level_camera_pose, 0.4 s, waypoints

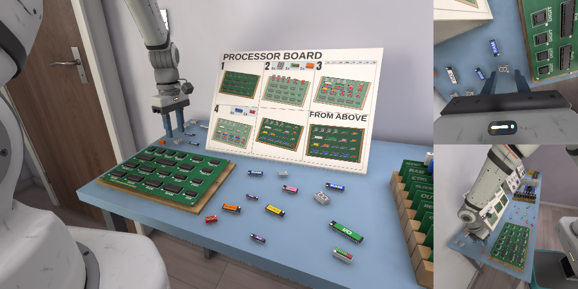R -149 278 684, 0 100 -1, -62 -1 -79, 39. Base. Camera 324, -3 44 90, 100 6 0
R463570421500600499438499421039 B500500500

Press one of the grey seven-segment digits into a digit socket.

hold
